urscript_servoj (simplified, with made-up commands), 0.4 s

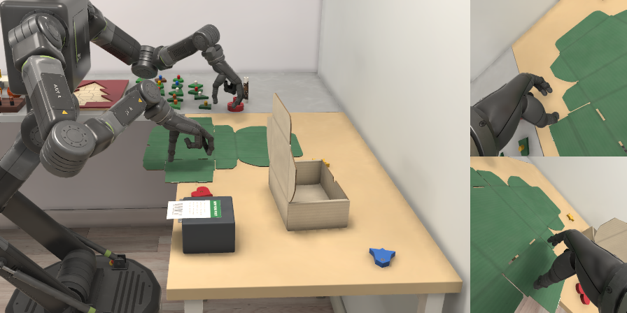R joints 31 53 -55 133 20 -72 55, 382 -159 844, 9 3 -100, 96 25 9, 93, tips 15 -7 125, 23 102 126, 6 101 125, -10 40 66, -21 39 60. L joints 43 32 -35 104 37 -96 39, 494 189 881, -22 -5 -97, -98 0 22, 48, tips 15 -16 124, 24 -78 125, 6 -80 125, -10 -40 66, -21 -39 59. Torso joints 296. Base. Camera 428 -1575 1455, 5 91 -40, 100 -5 1
right: servoj([0.5378, 0.9241, -0.9601, 2.3253, 0.3456, -1.2548, 0.9591])
right: rq_move(7)
right: set_thumb([0.015, -0.007, 0.125])
right: set_index([0.023, 0.102, 0.126])
right: set_middle([0.006, 0.101, 0.125])
right: set_ring([-0.010, 0.040, 0.066])
right: set_little([-0.021, 0.039, 0.060])
left: servoj([0.7444, 0.5588, -0.6122, 1.8085, 0.6527, -1.6741, 0.6810])
left: rq_move(129)
left: set_thumb([0.015, -0.016, 0.124])
left: set_index([0.024, -0.078, 0.125])
left: set_middle([0.006, -0.080, 0.125])
left: set_ring([-0.010, -0.040, 0.066])
left: set_little([-0.021, -0.039, 0.059])
set_torso([0.296])
set_base([0.000, 0.000, 0.0000])

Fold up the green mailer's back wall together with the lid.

right: servoj([0.5021, 0.7778, -1.0690, 2.3978, 0.1092, -1.2927, 0.9494])
right: rq_move(6)
right: set_thumb([0.015, -0.008, 0.125])
right: set_index([0.023, 0.101, 0.125])
right: set_ring([-0.010, 0.040, 0.065])
left: servoj([1.0426, 0.3213, -0.6506, 1.2713, 0.6874, -1.6511, 0.5443])
left: rq_move(117)
left: set_thumb([0.015, -0.013, 0.124])
left: set_index([0.024, -0.080, 0.125])
left: set_middle([0.006, -0.081, 0.125])
left: set_little([-0.021, -0.039, 0.060])
